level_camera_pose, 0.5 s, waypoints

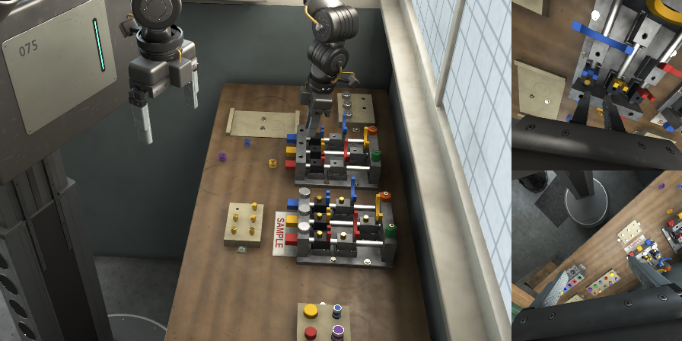R -143 558 825, 0 100 0, 53 0 85, 110. L 139 871 1240, -13 99 1, 8 2 -100, 23. Base. Camera 964, 0 63 78, 100 0 0
R464640456500600500553500585110 L535718560487599501508502400023 B500500500

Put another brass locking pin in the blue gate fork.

R464640456500600499553500585110 L517718532493600501568506427026
